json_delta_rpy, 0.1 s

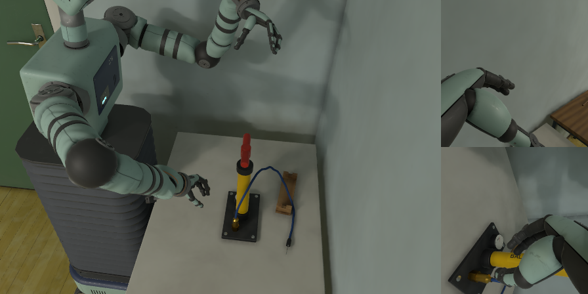R 405 -203 897, 48 -5 -88, 10 99 0, 30, tips 13 18 104, 18 61 105, 4 61 105. L 521 -23 1301, -13 -80 -59, -94 28 -18, 81, tips 13 10 103, 18 -89 104, 3 -90 105. Base. Camera 554 -919 1799, -10 72 -69, 99 14 0

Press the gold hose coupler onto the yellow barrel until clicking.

{"right": {"position": {"x": -1.6, "y": -0.7, "z": 2.1}}}
